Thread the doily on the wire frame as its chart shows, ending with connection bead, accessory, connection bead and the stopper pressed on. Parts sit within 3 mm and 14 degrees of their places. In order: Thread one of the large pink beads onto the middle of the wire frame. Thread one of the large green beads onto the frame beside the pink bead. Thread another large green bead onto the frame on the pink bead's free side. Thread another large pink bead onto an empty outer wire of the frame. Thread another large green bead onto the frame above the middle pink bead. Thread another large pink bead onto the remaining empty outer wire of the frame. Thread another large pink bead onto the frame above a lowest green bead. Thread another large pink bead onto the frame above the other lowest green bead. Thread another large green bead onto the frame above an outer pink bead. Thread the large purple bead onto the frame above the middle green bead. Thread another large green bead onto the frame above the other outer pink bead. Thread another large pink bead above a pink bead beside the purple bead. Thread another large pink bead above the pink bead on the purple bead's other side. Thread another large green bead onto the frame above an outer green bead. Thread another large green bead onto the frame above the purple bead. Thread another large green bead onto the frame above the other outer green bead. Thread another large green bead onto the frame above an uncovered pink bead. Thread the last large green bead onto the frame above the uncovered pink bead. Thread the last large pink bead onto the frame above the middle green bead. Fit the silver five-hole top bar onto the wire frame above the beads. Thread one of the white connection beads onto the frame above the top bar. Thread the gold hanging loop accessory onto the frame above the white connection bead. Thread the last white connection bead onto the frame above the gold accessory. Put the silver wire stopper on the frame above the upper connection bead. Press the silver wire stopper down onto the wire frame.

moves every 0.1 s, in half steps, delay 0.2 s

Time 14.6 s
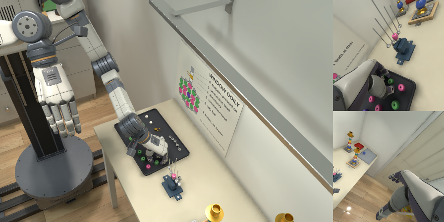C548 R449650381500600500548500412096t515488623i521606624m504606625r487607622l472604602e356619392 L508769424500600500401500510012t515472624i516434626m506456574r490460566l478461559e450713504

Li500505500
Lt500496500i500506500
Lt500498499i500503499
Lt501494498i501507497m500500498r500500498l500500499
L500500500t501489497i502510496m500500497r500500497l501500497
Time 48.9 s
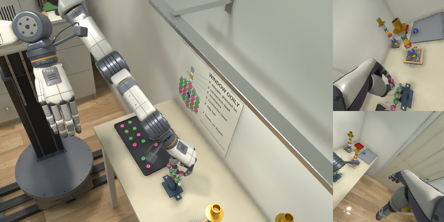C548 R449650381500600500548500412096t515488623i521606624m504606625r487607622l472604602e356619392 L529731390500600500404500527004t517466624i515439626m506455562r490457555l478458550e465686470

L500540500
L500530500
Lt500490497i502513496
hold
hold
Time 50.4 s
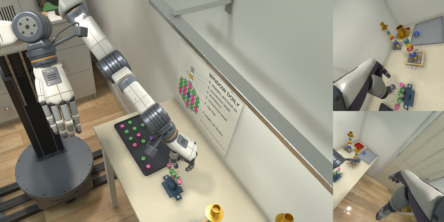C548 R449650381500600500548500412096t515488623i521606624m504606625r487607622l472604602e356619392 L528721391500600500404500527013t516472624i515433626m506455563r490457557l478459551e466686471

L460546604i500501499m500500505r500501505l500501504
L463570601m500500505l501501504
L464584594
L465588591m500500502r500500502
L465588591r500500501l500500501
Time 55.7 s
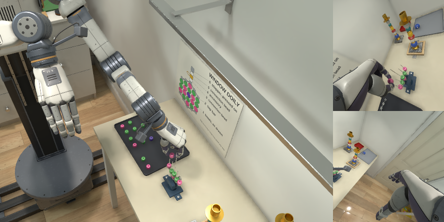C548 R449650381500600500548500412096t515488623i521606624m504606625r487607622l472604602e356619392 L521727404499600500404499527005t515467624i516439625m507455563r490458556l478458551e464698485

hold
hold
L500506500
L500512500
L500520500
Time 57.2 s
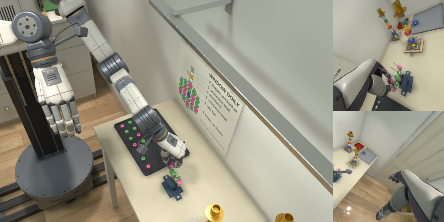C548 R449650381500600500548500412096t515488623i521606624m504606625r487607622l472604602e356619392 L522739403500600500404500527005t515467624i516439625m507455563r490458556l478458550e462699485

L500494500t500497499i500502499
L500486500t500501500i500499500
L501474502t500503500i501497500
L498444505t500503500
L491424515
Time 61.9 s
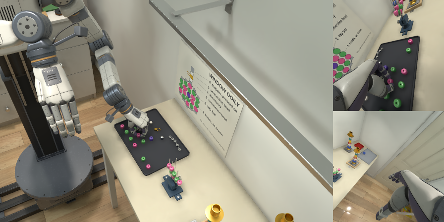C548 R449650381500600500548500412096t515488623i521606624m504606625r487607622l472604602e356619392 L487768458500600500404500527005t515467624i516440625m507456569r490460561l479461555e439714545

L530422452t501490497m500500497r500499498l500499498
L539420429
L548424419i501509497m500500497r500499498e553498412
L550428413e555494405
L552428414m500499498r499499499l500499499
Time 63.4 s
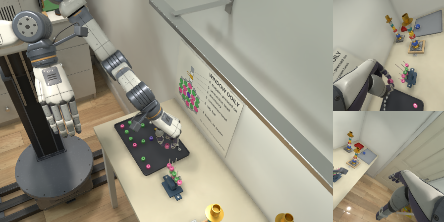C548 R449650381500600500548500412096t515488623i521606624m504606625r487607622l472604602e356619392 L517719409499600500404499527005t515467624i516440625m507455562r490457556l478459551e464700491

L542500430
L524554459
L508588488
L499586503
L498558505
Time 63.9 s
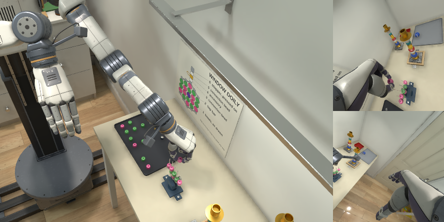C548 R449650381500600500548500412096t515488623i521606624m504606625r487607622l472604602e356619392 L527718393499600501404499527005t515467624i516440625m507455562r490457556l478459551e467687473

hold
hold
L500500500
hold
hold
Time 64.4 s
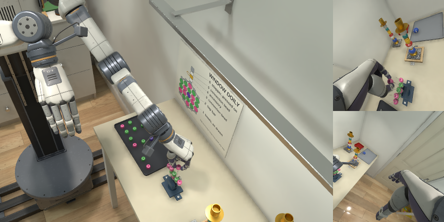C548 R449650381500600500548500412096t515488623i521606624m504606625r487607622l472604602e356619392 L526728394500600500404500527005t515467624i516440625m507455562r490457556l478459551e464690474

L502506499
L502512499
L499520498
L499524498
L500534500
L500538500
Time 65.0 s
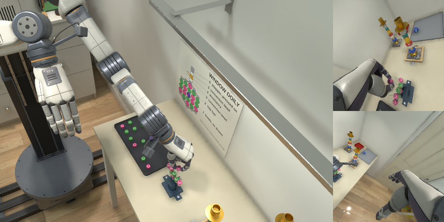C548 R449650381500600500548500412096t515488623i521606624m504606625r487607622l472604602e356619392 L527730394500600500404500527005t515467624i516440625m507455562r490457556l478459551e464690474

L500536500
L500528500
L500516500
hold
hold
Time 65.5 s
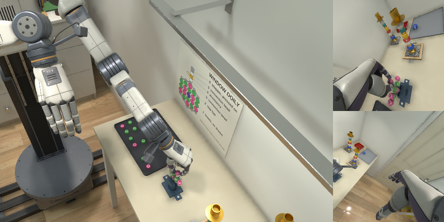C548 R449650381500600500548500412096t515488623i521606624m504606625r487607622l472604602e356619392 L527738394500600500404500527005t515467624i516440625m507455562r490457556l478459551e463691474

hold
L500498500t501495499i501505499
L500496500t500501500i500501500
L500488500t500502500i500498500e509496505
L500474500t500504500i500497500
L500442500
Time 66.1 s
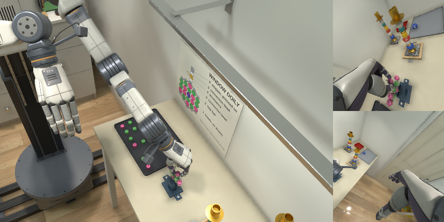C548 R449650381500600500548500412096t515488623i521606624m504606625r487607622l472604602e356619392 L526738394500600500404500527006t515468624i516439626m507455562r490457556l478459551e463691474

L500412500t500501500i499497500m500500501r500501501l500500501
L501388502t500501500m500501505r500502503
L495390509i499498500m500502507r500501503l501502505
L478426535m500501504r500502506l500501503
L462474564m499500502r500500504l501503504
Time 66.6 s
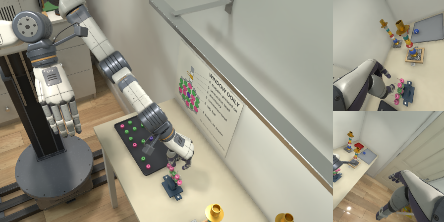C548 R449650381500600500548500412096t515488623i521606624m504606625r487607622l472604602e356619392 L527723394500600500404500527011t515471624i515435625m507455564r490458557l478459552e466689474

L454528585t500501501m499500502r500500503l501502503
L451558589r500500502l501501503
L450576587m500500502r500500502
L449578585m500500502r500500502e474558601
L449578585m500500502r500500502l500499501
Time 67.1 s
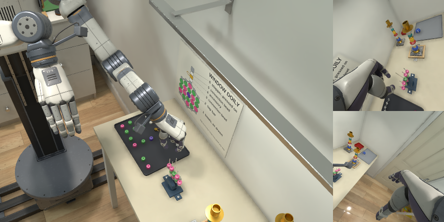C548 R449650381500600500548500412096t515488623i521606624m504606625r487607622l472604602e356619392 L518718407500600500404500527013t515473625i515434626m506457570r490459563l479462558e465698487

L451576584m500500502
L450578587m500500502r500501501
L452576586m500500502l500500501
L449576585
L451576584m500499501
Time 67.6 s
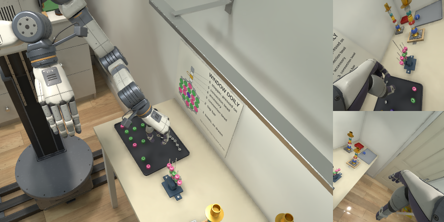C548 R449650381500600500548500412096t515488623i521606624m504606625r487607622l472604602e356619392 L506736427500600500404500527013t515473625i515434626m506457572r490459566l479461559e457710511

L452578581m500499501e459510596
L458578575e463504586
L470572552
L482560529
L493536509
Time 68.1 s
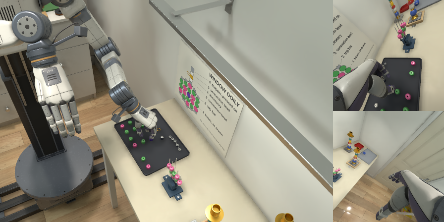C548 R449650381500600500548500412096t515488623i521606624m504606625r487607622l472604602e356619392 L495754446500600500404500527013t515473625i515434626m506456574r490460566l478461560e447714533

hold
hold
hold
L500500500
L500510500
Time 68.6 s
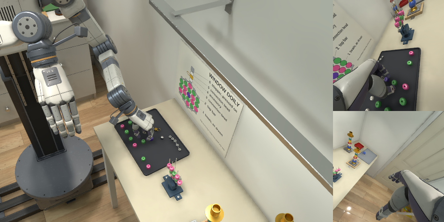C548 R449650381500600500548500412096t515488623i521606624m504606625r487607622l472604602e356619392 L493762450500600500404500527013t515473625i515434626m506456574r490460566l478461560e444715537

L502526499
L500536500
L500532500
L500520500
L500510500
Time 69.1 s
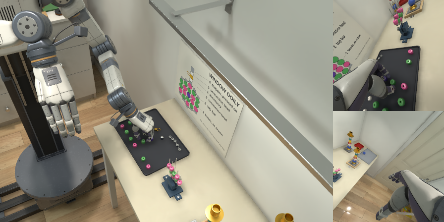C548 R449650381500600500548500412096t515488623i521606624m504606625r487607622l472604602e356619392 L493766450500600500404500527013t515473625i515434626m506456574r490460566l478461560e443715536

hold
hold
hold
Lt500494500i500506500
hold
Lt500494500i501506500
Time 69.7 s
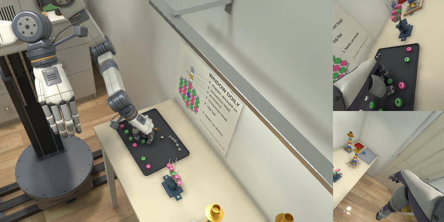C548 R449650381500600500548500412096t515488623i521606624m504606625r487607622l472604602e356619392 L493769450500600500404500527013t515473625i515434626m506456574r490460566l478461560e442715536

Lt500499500i501504500
Lt500495498i501506498l501500499
Lt501490497i501509497m500500497r500500498l501500498
Lt501486496i501511496r500500497l501500497
Lm500500497r500500497
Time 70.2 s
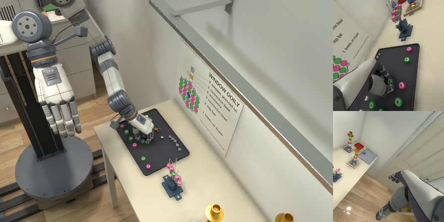C548 R449650381500600500548500412096t515488623i521606624m504606625r487607622l472604602e356619392 L493769450500600500404500527006t515468625i516440626m506456574r490460566l479461559e442715536

Li502512496m500500497r500500497l501500497
L500498500m500500497r500500497
L501482497m500500497r500500497l500500498
L506456493m500500497r500500497l500500498
L516432476
L530424452m500500497r500499497l500499498e539492453
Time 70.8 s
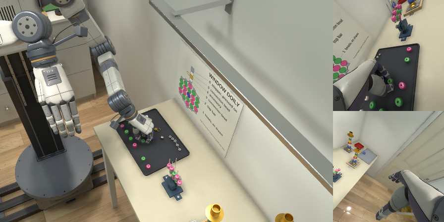C548 R449650381500600500548500412096t515488623i521606624m504606625r487607622l472604602e356619392 L493768450500600500404500527005t515467625i516440625m506456569r490460561l479461555e442715536

L542426430
L550430418m500500497l500499498
L550434413
L550434413t502487496m500499498r499499499l500499499
L550434413
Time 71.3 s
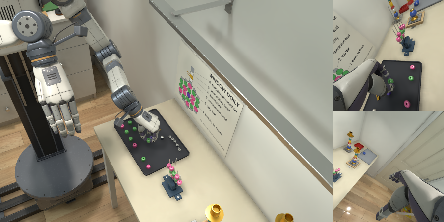C548 R449650381500600500548500412096t515488623i521606624m504606625r487607622l472604602e356619392 L500752439500600500404500527005t515467625i516440625m507456565r490460557l479460552e450714525

L552434414
L552436414t501488496r500498499l500499500
L551438415
L542450425
L533470445
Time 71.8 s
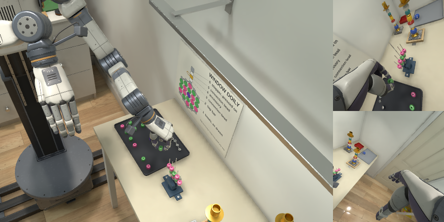C548 R449650381500600500548500412096t515488623i521606624m504606625r487607622l472604602e356619392 L512737419500600500404499527005t515467625i516440625m507455563r490458556l478459551e459707501

L519490468
L509498485
L503500497
hold
hold
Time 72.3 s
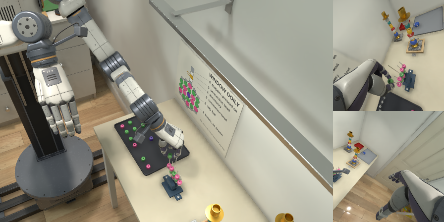C548 R449650381500600500548500412096t515488623i521606624m504606625r487607622l472604602e356619392 L519730407500600500404499527005t515467624i516440625m507455563r490457556l478458551e463700488

L500506500
L502512499
L500520500
L500526500
L500534500
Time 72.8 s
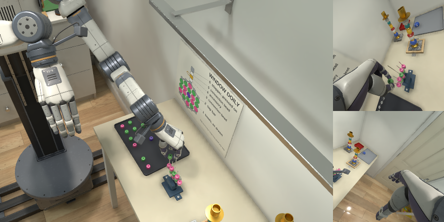C548 R449650381500600500548500412096t515488623i521606624m504606625r487607622l472604602e356619392 L520731407500600500404500527005t515467624i516440625m507455563r490457556l478458551e463700488

L500538500e499504507
L500530500
hold
hold
hold
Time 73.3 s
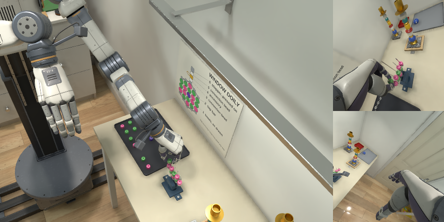C548 R449650381500600500548500412096t515488623i521606624m504606625r487607622l472604602e356619392 L519738407500600500404500527005t515467624i516440625m507455563r490457556l478458551e462701489

L500498500t500491497i501509497
L500494500t500497499i500503499
L500486500t500501500i500499500
L499476503t500503500i499497500
L494460516t500505500i499495500
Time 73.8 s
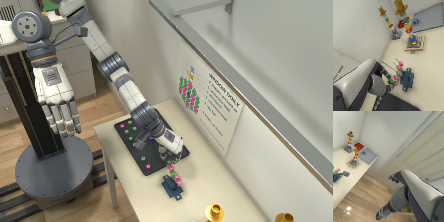C548 R449650381500600500548500412096t515488623i521606624m504606625r487607622l472604602e356619392 L519738407500600500404500527006t515468624i515439626m507455563r490457556l478458551e462701489

L488452533t500505500i500495500m500502503r500502504l501502503
L479480561t500503500i500497500m500501504r500501504l500501503
L470520582m500501507r500502507l501502505
L466552597498500501500t500499500m500500504l500501503
L465558596494500502500r500500504
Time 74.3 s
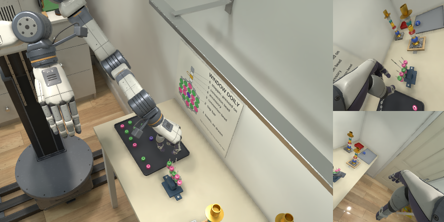C548 R449650381500600500548500412096t515488623i521606624m504606625r487607622l472604602e356619392 L517731414500600500404500527014t515473624i515433626m507456566r490459559l478459554e463703494

L466562597494500502500m500500502r500500502l500500502
L465562596494500502500r500500502e468524612
L465562596494500502500m500500502e466516613
L466562593494500502500m499500502r500500501l501500502e462508610
L469564590494500502500m499500502r500500501
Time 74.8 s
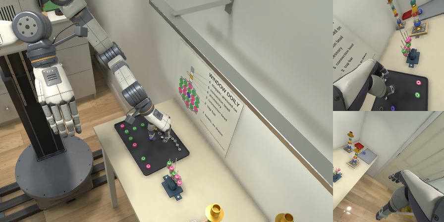C548 R449650381500600500548500412096t515488623i521606624m504606625r487607622l472604602e356619392 L508745436499600496404500527013t515472624i515433626m507457571r490460565l478460558e455711519

L472564582494500502500m500500502
L479562557m500500502
L488552529
L497534508
hold
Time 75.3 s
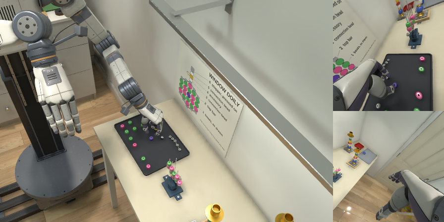C548 R449650381500600500548500412096t515488623i521606624m504606625r487607622l472604602e356619392 L501759454497600492404500527013t515472624i515433626m506457573r490460566l479460559e446712541

hold
hold
hold
L500518500
L501534502
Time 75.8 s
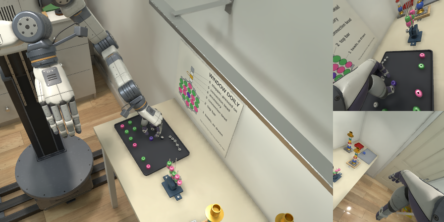C548 R449650381500600500548500412096t515488623i521606624m504606625r487607622l472604602e356619392 L501762454497600492404500527013t515472624i515433626m506457574r490460566l479460559e444713542

L501538502
L500528500
L500514500
hold
hold
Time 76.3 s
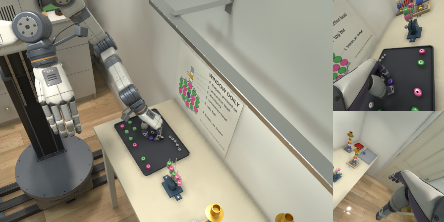C548 R449650381500600500548500412096t515488623i521606624m504606625r487607622l472604602e356619392 L501769455497600492404500527013t515472624i515433626m506457574r490460566l479460559e443714541

Lt500495500i500506500
hold
Lt500495500i500506500
Lt500496500i501506500
Lt500498499i501504499
Lt500493498i501508497m500500498r500500498l500500499
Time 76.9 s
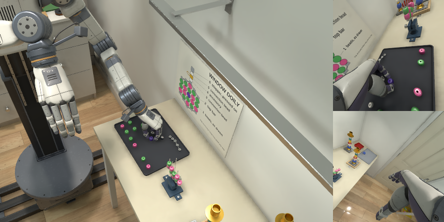C548 R449650381500600500548500412096t515488623i521606624m504606625r487607622l472604602e356619392 L501769455497600492404500527006t515468625i515438626m506457574r490460566l479460559e443714541

Lt501489496i502512495m500500497r500500497l500500497
Lt501488496m500500497
Lt501487497m500500497r500500497l501500497
L500498500t501488497m500500497r500500497
L499492498m500500497l501499498
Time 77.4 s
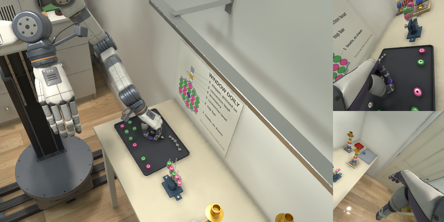C548 R449650381500600500548500412096t515488623i521606624m504606625r487607622l472604602e356619392 L501769455497600492404500527005t515468624i516440625m506456571r490460563l479460557e443714541

L502466495i501511497m500500497r500500497l500500498
L506438484e522494495
L518416460m500500497r500499497l500500498e538494471
L526412434e546494441
L533412414m500500497r500499498l500499498
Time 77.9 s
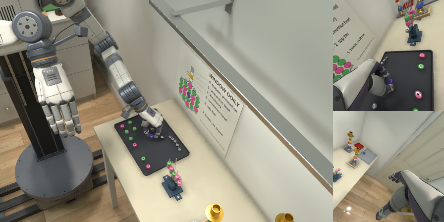C548 R449650381500600500548500412096t515488623i521606624m504606625r487607622l472604602e356619392 L502761453498600492404500527005t515468624i516440626m506456567r490460559l479460554e444713541

L535416409
L536416406m500499498r499499499l500499499
L536416406
L537416408
L535416409r500499499
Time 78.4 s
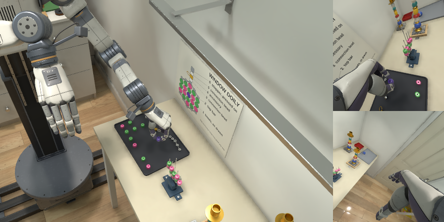C548 R449650381500600500548500412096t515488623i521606624m504606625r487607622l472604602e356619392 L510741433497600492404500527005t515468624i516440626m506456563r490458557l478459551e455711522

L537416408
L537418408
L536422406
L533434410
L529462425
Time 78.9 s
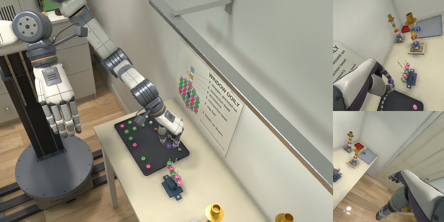C548 R449650381500600500548500412096t515488623i521606624m504606625r487607622l472604602e356619392 L519722412497600492404499527005t515468624i516440626m506455563r490457556l478459551e464703497

L520492446
L512508473
L506506489
L502502499
hold
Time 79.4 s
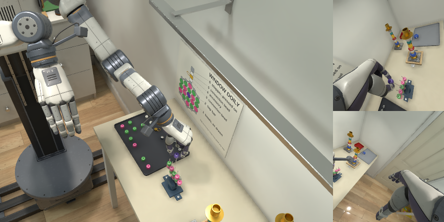C548 R449650381500600500548500412096t515488623i521606624m504606625r487607622l472604602e356619392 L524716398497600492404499527005t515468624i516440626m506455563r490457556l478459551e467693481

hold
L500504500
L502510499
L503518501
L501526502
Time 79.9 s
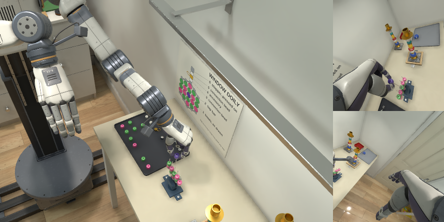C548 R449650381500600500548500412096t515488623i521606624m504606625r487607622l472604602e356619392 L524717398498600492404500527005t515468624i516440626m506455563r490457556l478459551e467693481

L500544500
L500560500e494514511
L498576501e492516512
L500580500
L500568500
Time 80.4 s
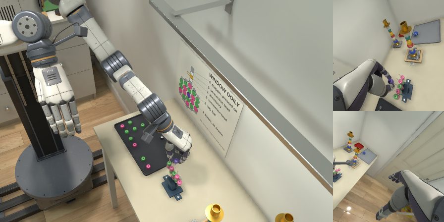C548 R449650381500600500548500412096t515488623i521606624m504606625r487607622l472604602e356619392 L524726398497600492404500527005t515468624i516440626m506455563r490457556l478459551e465694482

L500552500
L500526500
hold
hold
hold
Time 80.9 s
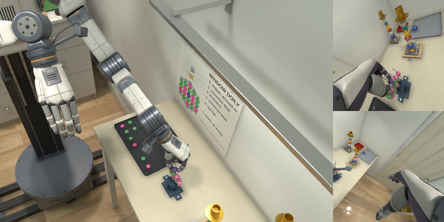C548 R449650381500600500548500412096t515488623i521606624m504606625r487607622l472604602e356619392 L524738398497600492404500527005t515468624i516440626m506455563r490457556l478459551e463697483

Lt501494498i501506498
L500496500t501500500i500501500
L500488500t500502500i500498500
L500472500t500504500i500496500
L500442500t499505500i499494500m500500502r500501502l500501502
L498410501t499503500i499495500m500500504r500503503l500501504
L493386505i500498500m500501504r500502506l500501503
